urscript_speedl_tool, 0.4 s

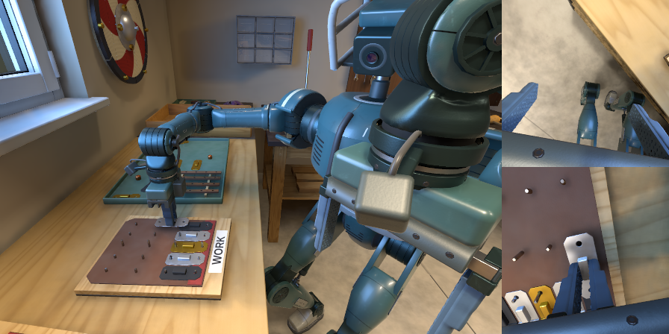R -195 410 498, 1 100 0, 2 0 100, 11. L 125 205 167, 0 100 0, -58 0 82, 110. Base. Camera 455, 1 46 89, 100 -2 0

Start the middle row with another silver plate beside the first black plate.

speedl(in_tool([0.001, 0.000, 0.022, 0.00, 0.00, 0.00]), a=5) # right
rq_move(255) # right
speedl(in_tool([0.000, 0.000, 0.000, 0.00, 0.00, 0.00]), a=5) # left
rq_move(0) # left
set_base([0.000, 0.000, 0.000])
